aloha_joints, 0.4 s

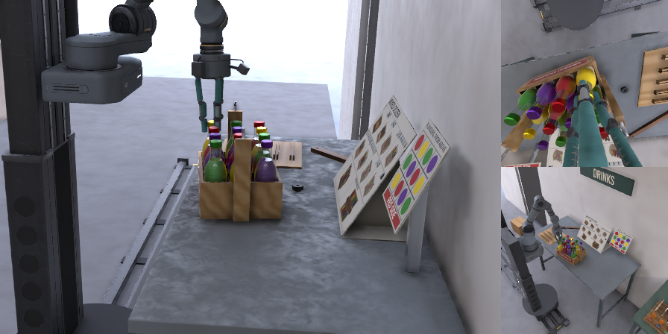R joints -61 84 24 137 -21 17 137, 388 10 172, 5 -10 -99, -54 84 -11, 31. Torso joints 819. Base. Camera 668 -1793 660, -9 95 -31, 99 11 3
[-1.068, 1.458, 0.427, 2.389, -0.372, 0.298, 2.393, 0.24, 0.819, 0.000, 0.000, 0.000]

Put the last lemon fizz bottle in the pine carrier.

[-1.070, 1.461, 0.429, 2.389, -0.375, 0.294, 2.398, 0.47, 0.819, 0.000, 0.000, 0.000]
